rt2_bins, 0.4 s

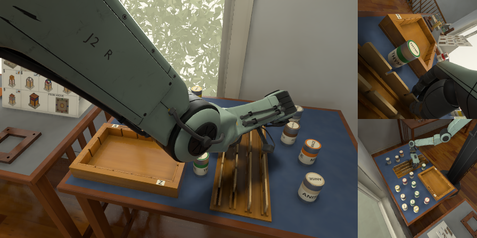R 604 -100 52, 34 7 -94, -19 98 0, 1, tips 19 46 148, 31 66 150, 8 65 150, -14 49 75. Base. Camera 18 -219 622, 71 36 -61, 43 -90 -3

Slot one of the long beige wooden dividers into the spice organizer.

0 127 129 178 129 128 114 255 128 128 128 128 128 128 128 128 128 128 129 125 128 128 128
